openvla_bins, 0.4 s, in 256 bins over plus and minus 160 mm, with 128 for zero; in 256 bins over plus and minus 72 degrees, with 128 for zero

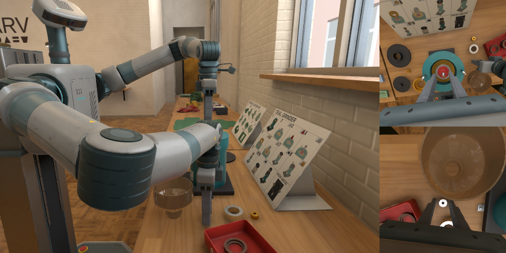R 52 270 693, 1 97 24, 15 -24 96, 42. L 68 -11 856, 1 97 24, 1 24 -97, 40. Base. Camera 449, -2 -97 -24

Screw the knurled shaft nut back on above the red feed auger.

128 127 128 128 128 128 33 88 100 176 128 114 124 159 128 128 128
